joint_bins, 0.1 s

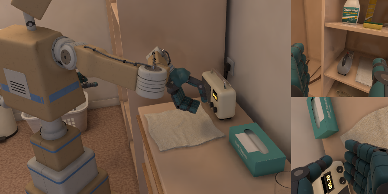R joints -12 84 129 38 -103 -77, 337 -616 942, 11 -69 -72, -30 67 -68, 28, tips 0 -31 180, 43 23 183, 14 23 183, -14 23 183, -43 23 183. L joints -7 21 82 130 -31 -17, 552 295 749, 91 -41 -7, -40 -91 12, 156, tips 0 97 180, 43 -93 183, 14 -93 183, -14 -93 183, -43 -93 183. Torso joints 475. Camera -772 -1176 1665, 70 53 -48, 57 -82 -8

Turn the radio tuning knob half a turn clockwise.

125 120 133 112 132 124 30 128 134 126 128 125 127 128 125 127 128 125 127 128 125 127 128 128 128 128 128 128 255 128 128 128 128 128 128 128 128 128 128 128 128 128 128 128 128
